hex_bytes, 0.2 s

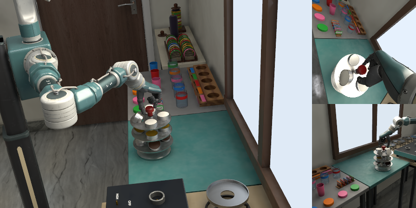R -91 742 1420, 0 100 -1, 72 1 69, 27, tips 15 18 125, 15 76 125, 6 44 74, -10 41 65, -21 38 59. Base. Camera 1745, -4 46 89, 100 9 0

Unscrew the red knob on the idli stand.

7FA7F98048097F5C18B76800800800800800800800800800800800800800800800800800800
